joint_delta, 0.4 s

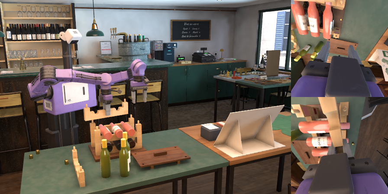R joints 119 11 74 99 90 92 -22, 410 44 1037, 0 -1 -100, -96 26 0, 24. L joints 106 31 91 73 -33 -130 -114, 580 169 1121, 0 0 -100, 41 91 0, 61. Torso joints 760. Base. Camera 1741 -942 1507, -69 69 -22, 71 70 -2

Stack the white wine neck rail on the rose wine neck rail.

R487429514431504503596476 B500500500
